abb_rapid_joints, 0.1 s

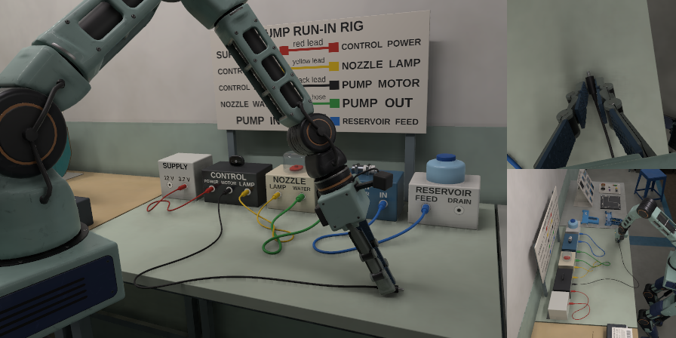R joints -5 48 -30 112 13 8 40, 498 -262 24, 17 -40 -90, -91 -41 1, 15. Torso joints 367. Base. Camera -161 -600 416, 70 67 -25, 68 -73 -6
MoveAbsJ [-5.0,48.1,-30.4,112.5,12.6,8.0,40.2], vmax, fine, tool0;
g_MoveTo 15.0;
Set_torso [367.3];
Set_base [0.0,0.0,0.0];

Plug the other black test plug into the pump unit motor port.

MoveAbsJ [-4.9,48.1,-30.2,112.8,12.6,7.5,40.1], vmax, fine, tool0;
g_MoveTo 0.0;
